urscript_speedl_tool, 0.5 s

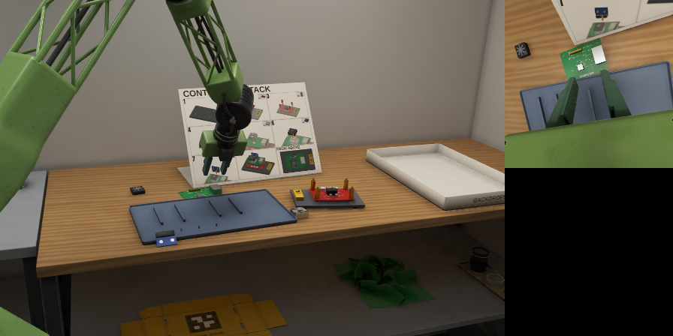R -95 500 1376, -24 86 44, 92 7 38, 40. Base. Camera 1402, 1 33 94, 100 -2 0

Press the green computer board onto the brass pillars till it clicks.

speedl(in_tool([0.005, -0.043, 0.067, -0.02, 0.04, -0.11]), a=5)
rq_move(158)
set_base([0.000, 0.000, 0.000])
